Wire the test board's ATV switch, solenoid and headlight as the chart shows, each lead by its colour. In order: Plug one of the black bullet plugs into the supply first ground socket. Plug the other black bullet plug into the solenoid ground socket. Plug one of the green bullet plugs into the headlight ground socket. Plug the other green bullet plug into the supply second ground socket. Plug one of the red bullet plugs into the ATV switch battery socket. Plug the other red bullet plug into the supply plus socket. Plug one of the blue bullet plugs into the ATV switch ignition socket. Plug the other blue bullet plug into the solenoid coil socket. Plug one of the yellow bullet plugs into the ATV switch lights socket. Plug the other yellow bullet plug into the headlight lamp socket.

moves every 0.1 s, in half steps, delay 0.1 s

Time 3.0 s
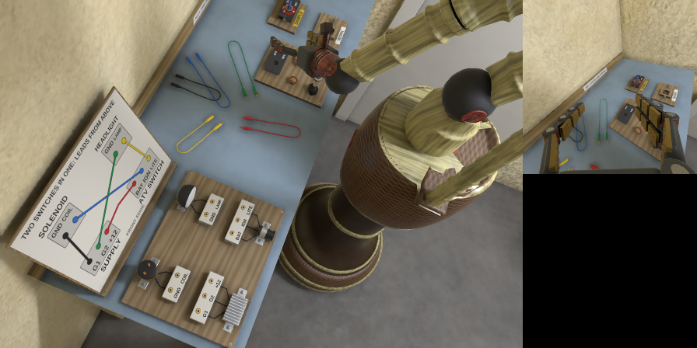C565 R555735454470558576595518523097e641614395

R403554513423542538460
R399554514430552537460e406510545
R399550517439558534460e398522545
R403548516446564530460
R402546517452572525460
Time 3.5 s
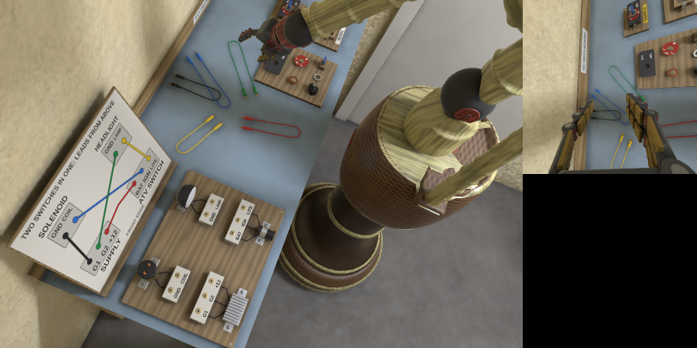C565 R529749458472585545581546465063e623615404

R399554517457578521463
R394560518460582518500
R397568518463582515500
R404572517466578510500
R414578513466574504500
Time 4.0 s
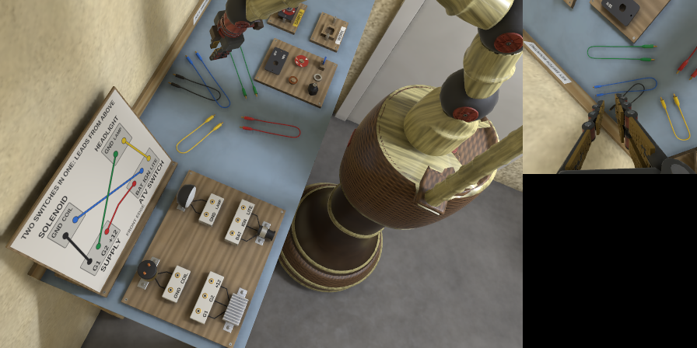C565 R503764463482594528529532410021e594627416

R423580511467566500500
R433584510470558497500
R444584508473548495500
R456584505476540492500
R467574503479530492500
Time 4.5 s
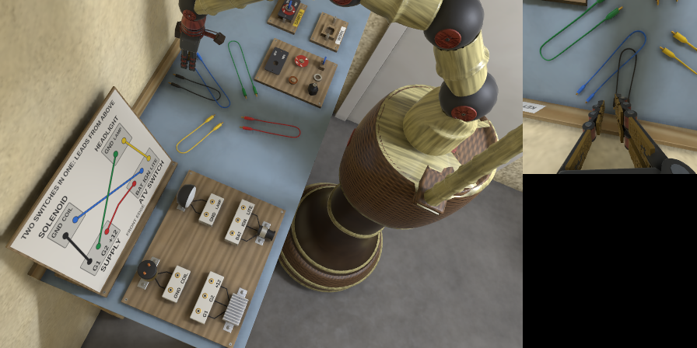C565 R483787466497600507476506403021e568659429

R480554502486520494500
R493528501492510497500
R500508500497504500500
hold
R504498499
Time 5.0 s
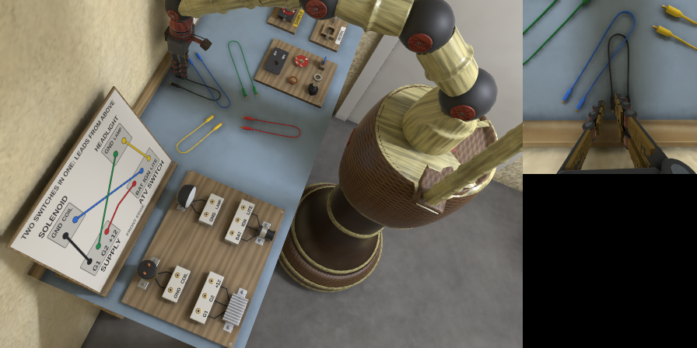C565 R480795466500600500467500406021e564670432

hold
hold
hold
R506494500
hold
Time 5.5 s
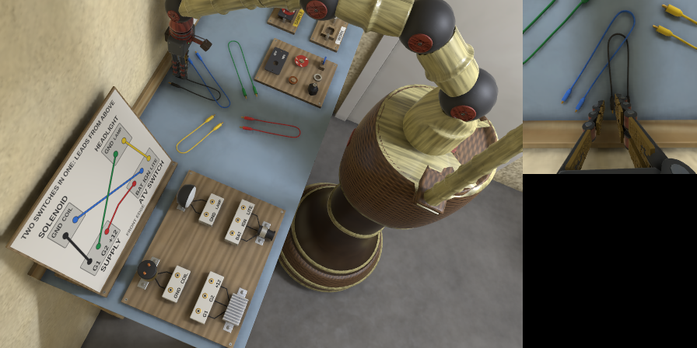C565 R480795466500600500467500406021e563670432

hold
R504496502
hold
hold
hold
hold
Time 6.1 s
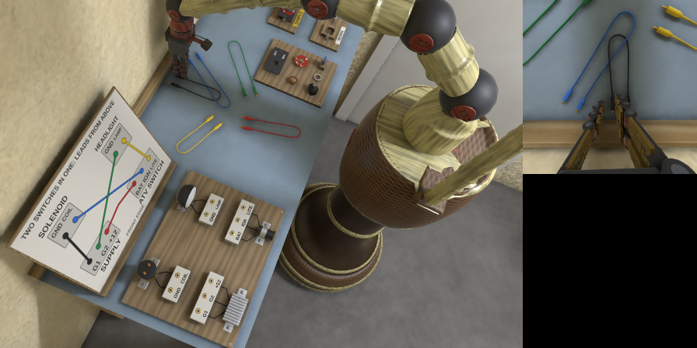C565 R480795466500600500467500406021e564670432

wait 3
R503510497
R502524493
R503536492
R502532496499498501500
R503524500
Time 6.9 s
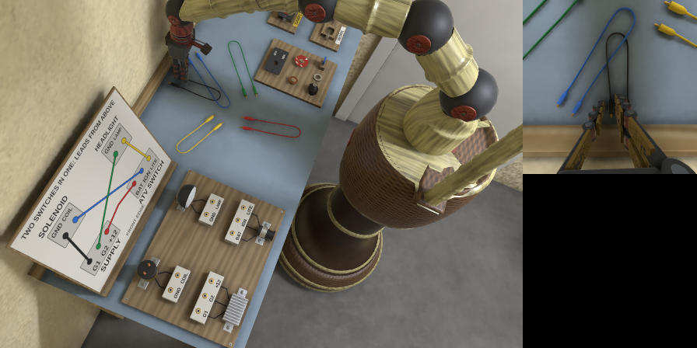C565 R480799465501600500467500406021e563673432

R504516502
R504512502500500500490
R503512500500500500490
R503512500500500500490
hold
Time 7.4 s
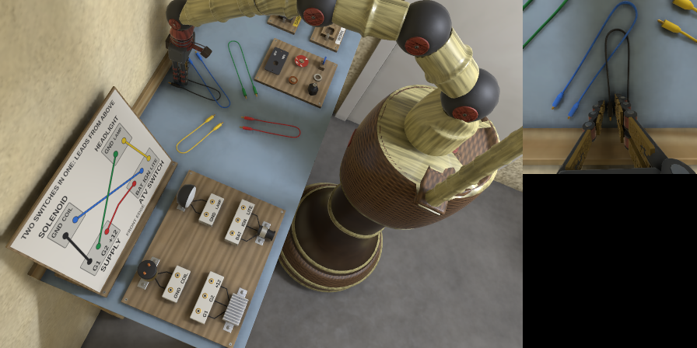C565 R480802465500600500468500405021e562675432

hold
hold
R506512500500500500483
hold
hold
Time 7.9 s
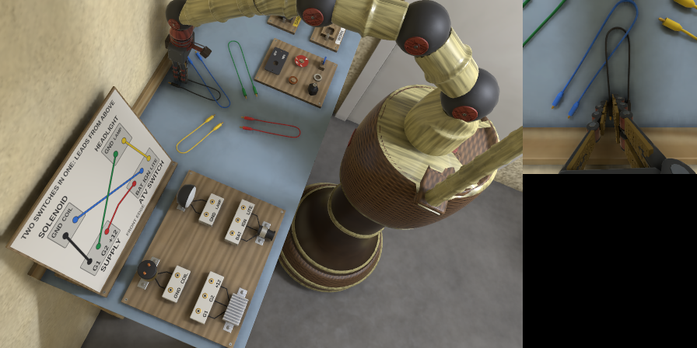C565 R479802465500600500468500405010e562676432

hold
hold
hold
hold
hold
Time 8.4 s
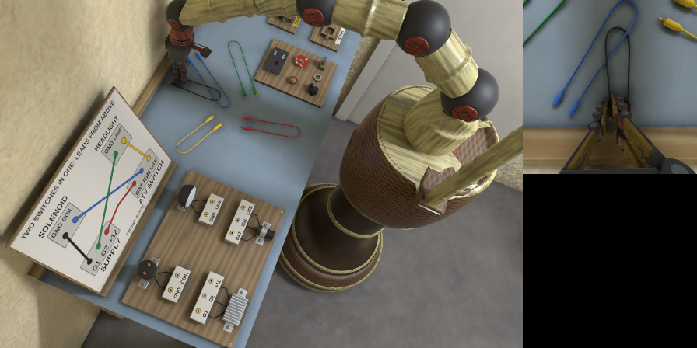C565 R479802465499600500468500405009e562675432

R507510499499500499510
R507510499499500499507
hold
hold
hold
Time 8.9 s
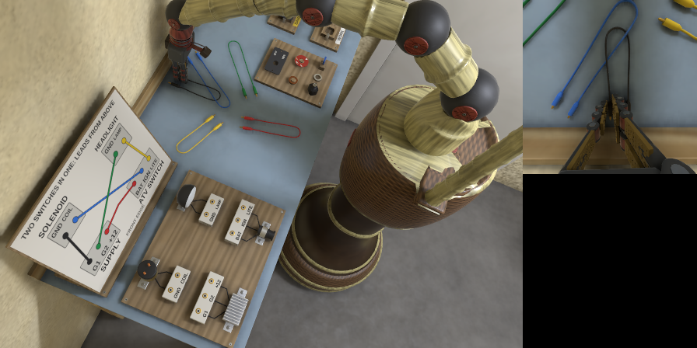C565 R479802465500600500468500405013e562676432

hold
R510508499
R514500495
R517496495
hold
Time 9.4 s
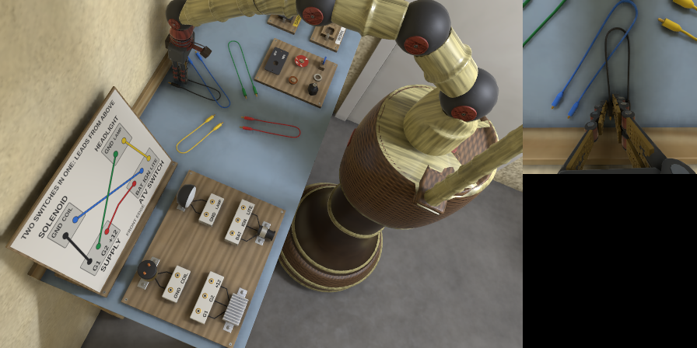C565 R480802465500600500468500405015e562675432

R511498498
hold
R506498500500500500484
hold
hold
hold
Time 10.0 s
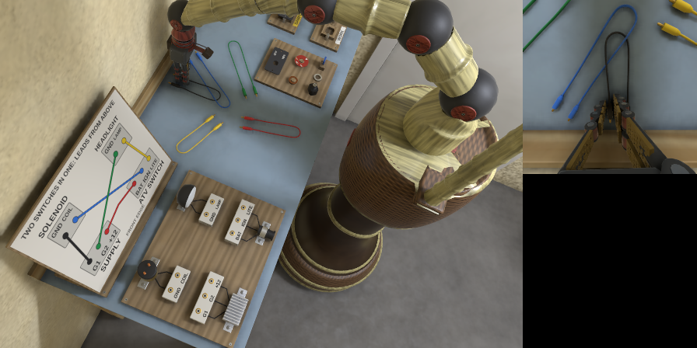C565 R481802464500600500468500405016e563673432

hold
hold
hold
hold
hold
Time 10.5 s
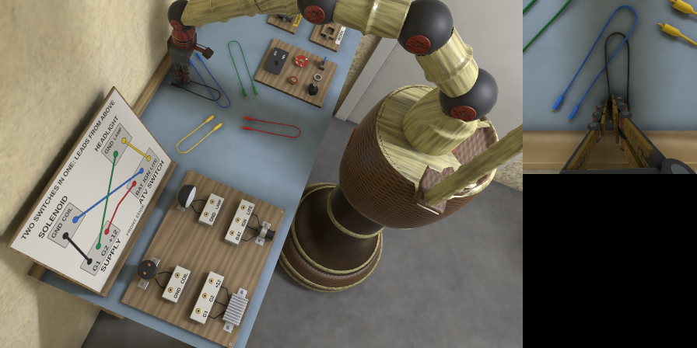C565 R481802464500600500468500405009e563673432

hold
R503474500
R509448498501496501500
R529414490506484503500
R555396480510472505500
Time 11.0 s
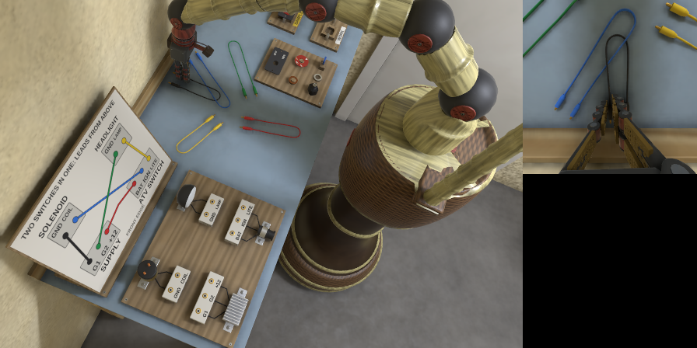C565 R481798464500600500468500405009e564669432

R575386469514460506500
R584386464518454505500
R587390458520450504500
R583388457520448501500
R581386455520448498500
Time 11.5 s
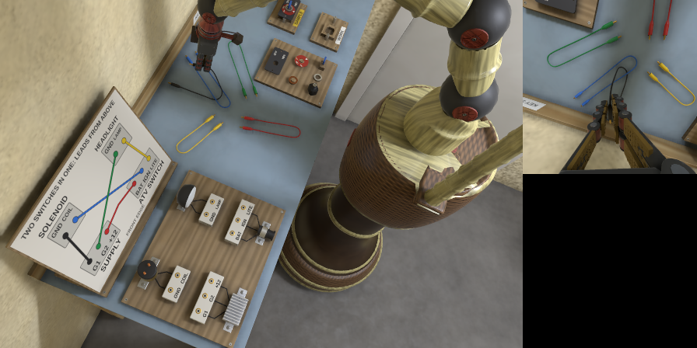C565 R498772456491599512501512401009e582637421

R580384451520448498500
R576382447520448495500
R571380441519446494500
R561380433517448492500
R550382427513448491500
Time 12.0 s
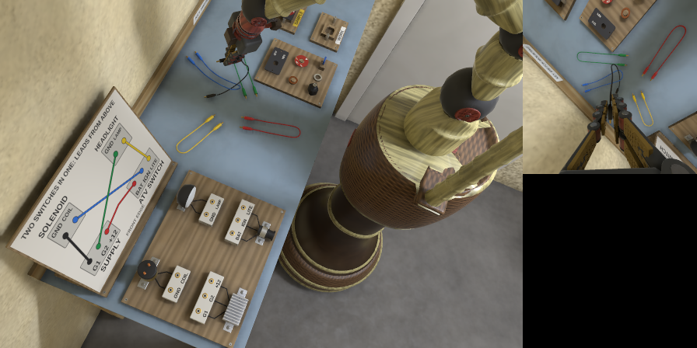C565 R517743443483596524544529415009e609612406

R531388412510448491500
R513398399506446489500
R495420379506444489500
R482438370506442489500
R469458363505442490500
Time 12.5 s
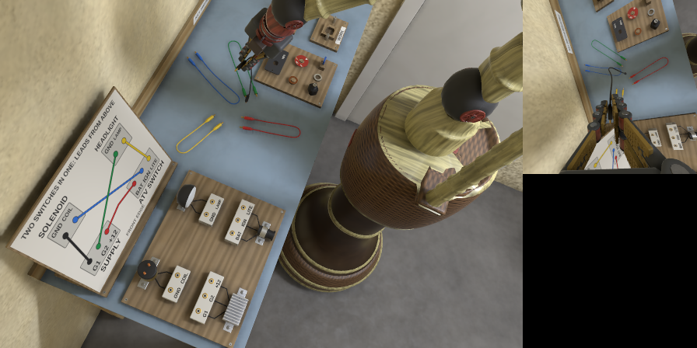C565 R524717419479594525579532447009e629600396

R461470360505442490500
R457484358505444493500
R452492359506444495500
R451502361506446495500
R447506362504446496500
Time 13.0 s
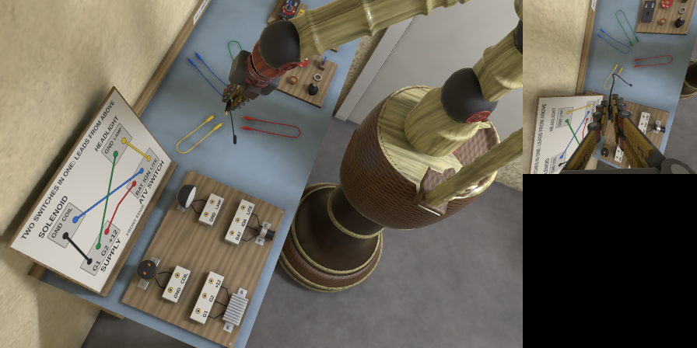C565 R513712385475595520596527493009e624600388

R447516362504446496500
R446522365507444496500
R449536368509442498500
R450550372509440498500
R458576389511440498500
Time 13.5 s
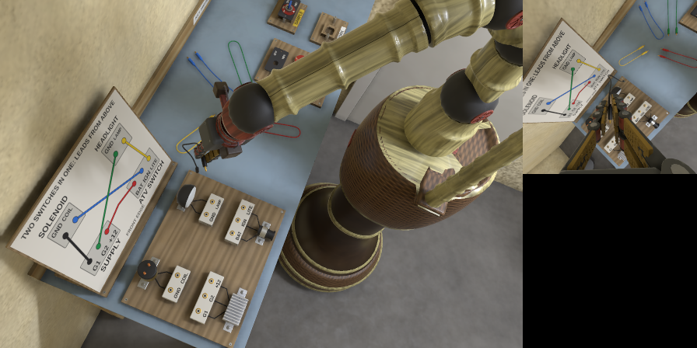C565 R499717351472595514590520539009e608607375

R464600408511442498500
R479618424511446500500
R495622429510448507500
R515616419508454517500
R528602404506458524500
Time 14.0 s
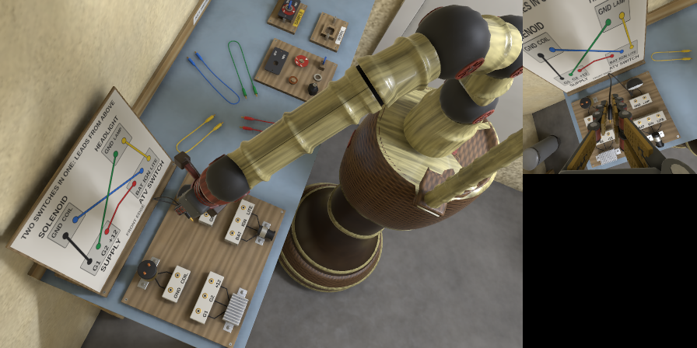C565 R491742327468594510562513578009e594621362

R539582388504464531500
R543570382501468534500
R543564384504472537500
R537562393508476539500
R528568401516478545500
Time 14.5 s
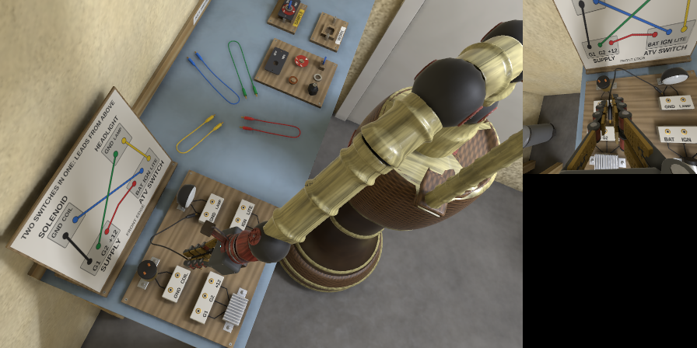C565 R499763301443582503532519593009e600636348

R514572406527480554500
R506574418534484555500
R498560442533488548500
R494542467527494535500
R495520488516496523500
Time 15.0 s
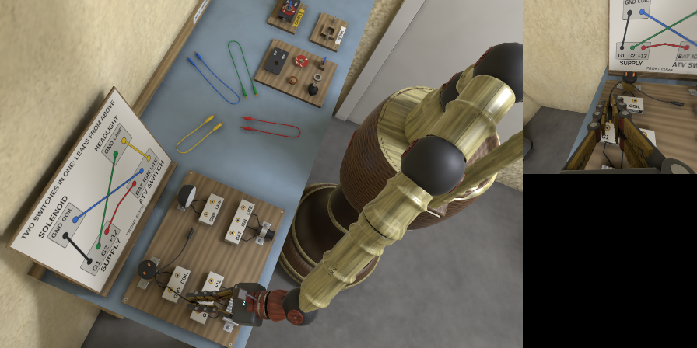C565 R501781279415553509513503599009e606668331

R499508499508498512500
Re476498462
R503496500501500501500
hold
hold
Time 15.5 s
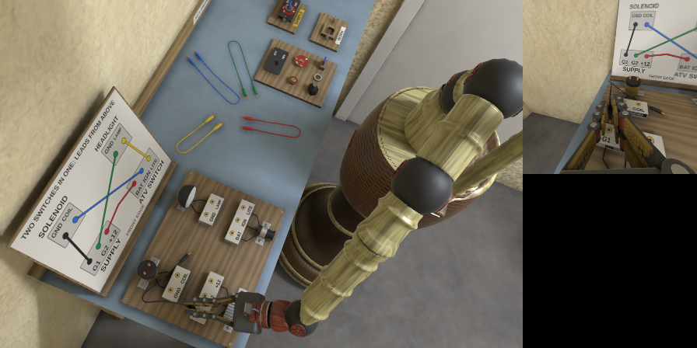C565 R500784278410543512511497599009e606677327

hold
hold
hold
R503494503
hold
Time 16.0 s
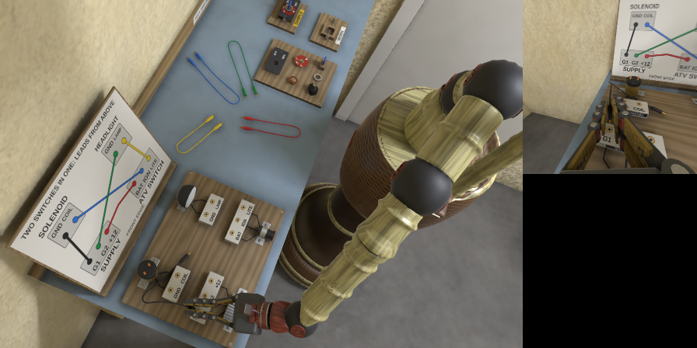C565 R500784278410543512511496599009e606677327

hold
hold
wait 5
R504506499
R506514497
R506518497
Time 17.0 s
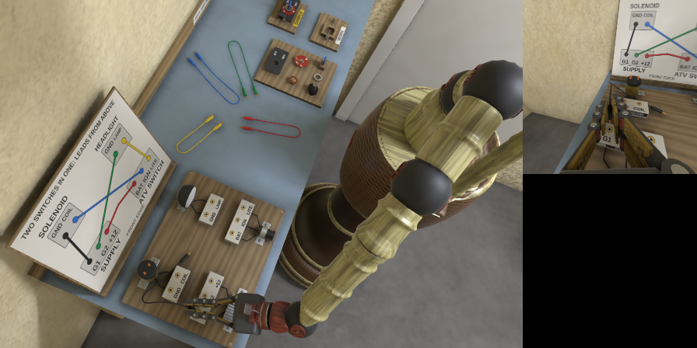C565 R500785277410543512512496599009e606677326

R504510499
R506508500
R507512502
R510514502
R515514502
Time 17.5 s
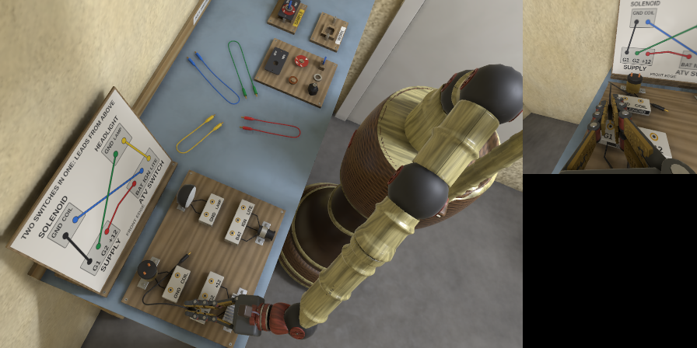C565 R500787277410541512512497599009e605680325

R523510501
R530508500
R532508503
R528504501
R524506500
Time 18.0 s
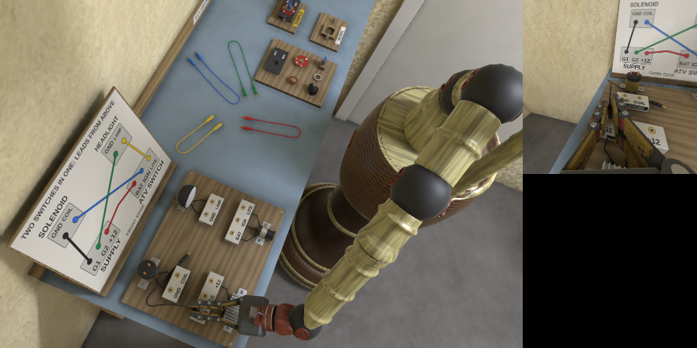C565 R503788277409541512512496599009e607680325

R523510501
R515514502
R510522502
R508528503
R508532503
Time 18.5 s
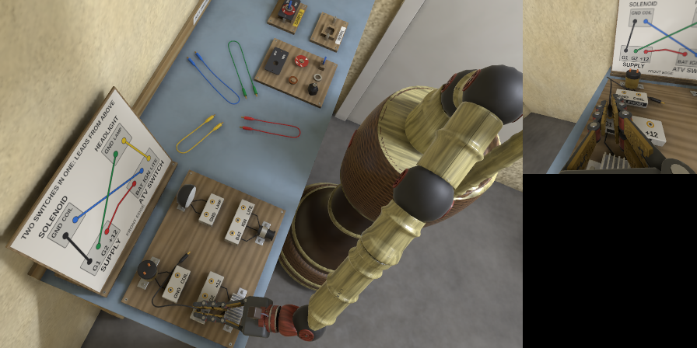C565 R506789276410541512512496599009e608681324

hold
hold
hold
hold
hold
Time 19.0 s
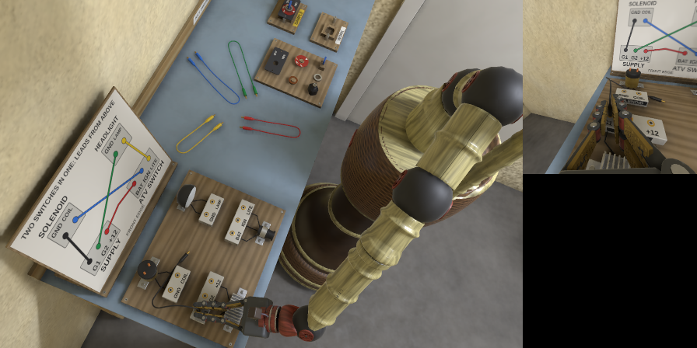C565 R506790276409540513512497599009e608683323

hold
hold
R506510503
R503500503499498493512
R501496501
hold
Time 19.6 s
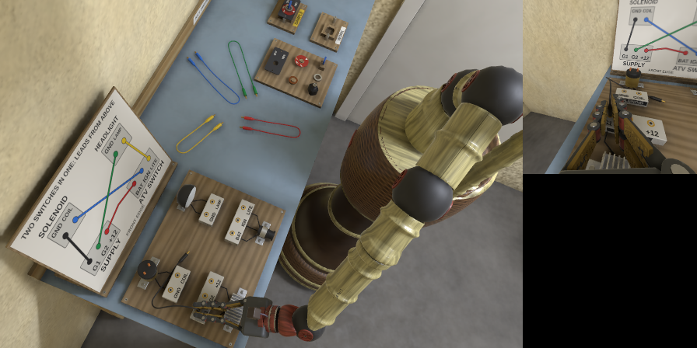C565 R506790276410542512512496599009e608681324

hold
hold
R504496502499500501500
hold
hold
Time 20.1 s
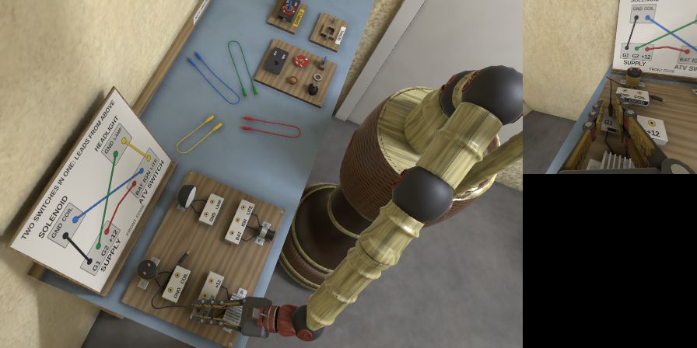C565 R506790276410542512511496599021e608680324

hold
hold
hold
hold
R510490499
R526480498
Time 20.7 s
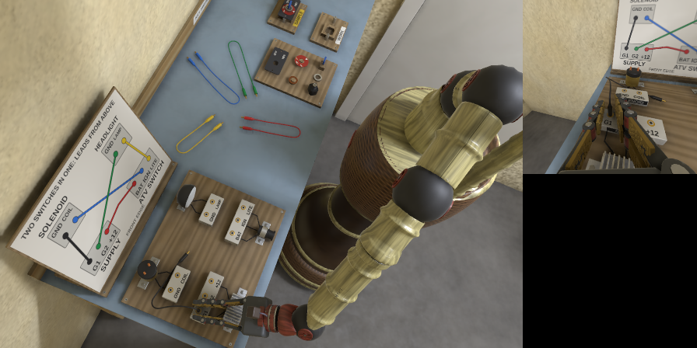C565 R506790276410542512512497599021e608680324

R548464496500500497500
R572446493500500492500
R582428492493504477500
R579418498482510457500e535388544
R558426507466520442500
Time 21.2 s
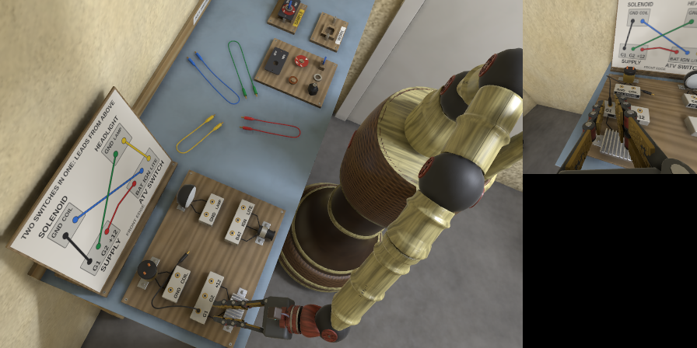C565 R520779275415552511512499599021e615667326

R523450517449534441500
R493476522440550449500
R475492523440564458500
R471496521442572466500
R473496524446580474500
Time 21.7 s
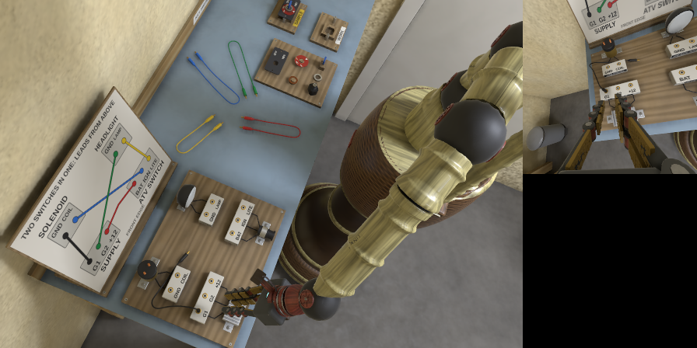C565 R522771279447585503552530580021e612645339

R476496527451584479500
R476494527457586485500
R476496527459588488500
R478496526461588490500
R476496524462590491500
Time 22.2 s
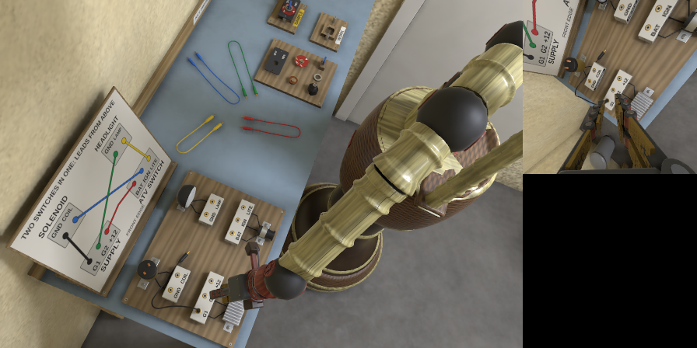C565 R516771285461592500592538508021e605644344

R478496526466590493500
R476498524468592494500
R478496523468592494500
R478496523469592496500
R479494525470592497500
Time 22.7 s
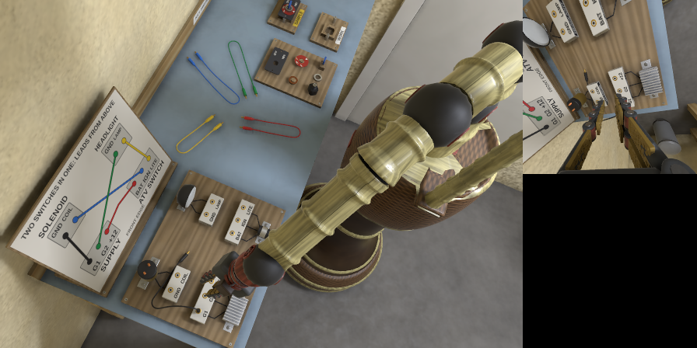C565 R509771291467594500568523430021e600646347

R478496526470592497500
R479498525470592497500
R478500523470594497500
R478502523472594496500
R478502523473594497500
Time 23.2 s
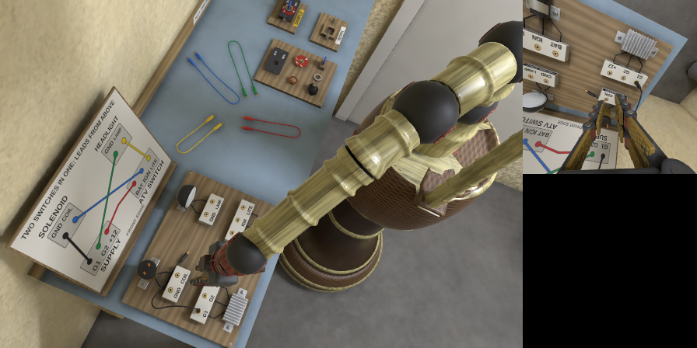C565 R502772298471596501486497401021e596650350

R479504525475594496500
R481508523475594496500
R478512523475594493500
R476516524476594492500
R479522525478594491500
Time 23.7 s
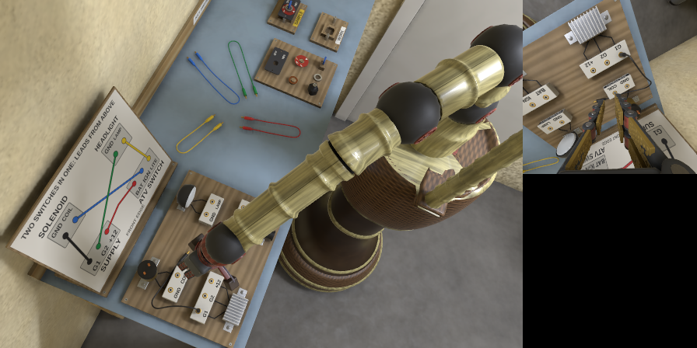C565 R497774303476597501423482439021e591653351

R479526525482594489500
R481534523484594485500
R479542522487590482500
R482550522489580483500
R486546518492564483500
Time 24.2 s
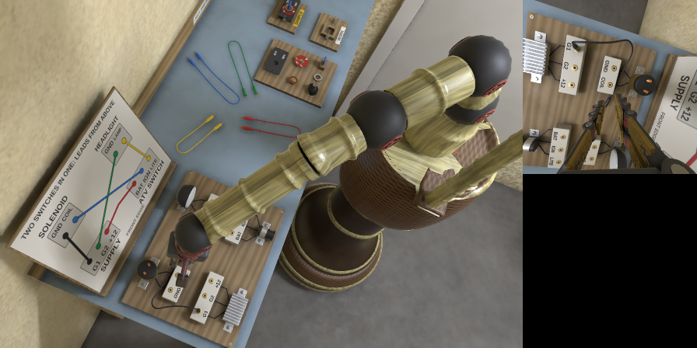C565 R490784308491600501402491516021e580663352

R494534511495544486500
R498518507498524491500
hold
R504498502500502500500
R506494500
